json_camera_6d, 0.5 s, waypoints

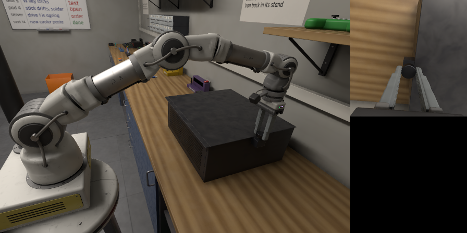R 311 62 672, -2 87 49, -35 -46 82, 30. Camera 562, 3 -87 -49
{"arm": {"position": [0.311, 0.062, 0.672], "rotation": [-0.938, 0.151, -0.313, -0.347, -0.464, 0.815], "gripper": 0.030}}

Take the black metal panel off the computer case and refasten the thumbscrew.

{"arm": {"position": [0.309, 0.062, 0.672], "rotation": [-0.009, 0.490, -0.872, -1.000, -0.025, -0.003], "gripper": 0.000}}
